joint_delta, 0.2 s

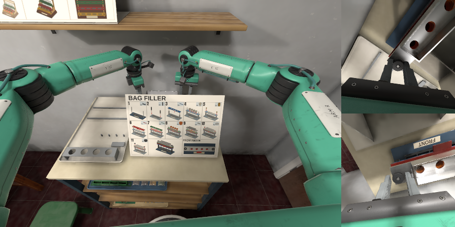R joints 89 24 -91 71 -90 88 -120, 715 -133 164, 0 1 -100, 21 98 1, 34. L joints 92 18 -98 62 -85 84 -25, 744 114 161, 0 0 -100, -93 -36 0, 24. Torso joints 655. Base. Camera 139 -7 626, 69 -6 -72, -8 -100 0

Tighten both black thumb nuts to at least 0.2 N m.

R499501500503496499217500 L495501509500495506215488 B500500500
